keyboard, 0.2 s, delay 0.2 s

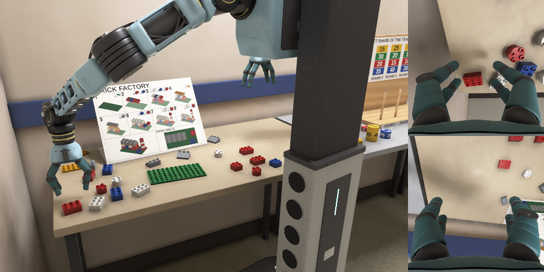R 221 253 1306, 0 100 0, -84 0 -55, 112, tips 19 -66 131, 19 66 131, -19 66 131, -19 -66 131. L -394 456 825, 3 100 -8, 93 0 38, 57, tips 19 37 131, 19 -37 131, -19 -37 131, -19 37 131. Base. Camera 510, -1 35 94, 100 2 0

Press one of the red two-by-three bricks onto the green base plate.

L> r2 s4 e17
